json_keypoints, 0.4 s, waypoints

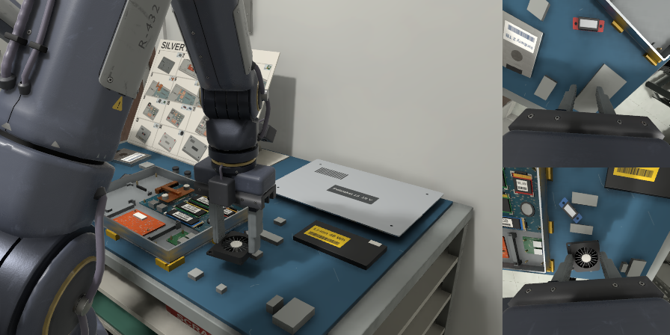R 400 -118 64, 0 1 -100, 22 -97 -1, 51. L 421 397 62, 0 0 -100, -85 -52 0, 37. Base. Camera -31 -531 431, 69 61 -39, 66 -75 -2
{"right": {"points": [399.6, -118.8, 184.5, 392.3, -83.3, 64.7, 408.1, -152.5, 64.3]}, "left": {"points": [421.0, 397.2, 182.4, 396.3, 382.2, 62.5, 444.9, 412.1, 62.4]}, "base": [0.0, 0.0, 0.000]}

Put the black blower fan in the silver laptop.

{"right": {"points": [447.5, 30.2, 203.5, 443.2, 64.1, 83.6, 452.0, -2.7, 83.4]}, "left": {"points": [421.2, 397.8, 182.1, 396.6, 382.8, 62.2, 445.1, 412.6, 62.0]}, "base": [-0.1, 0.0, 0.000]}
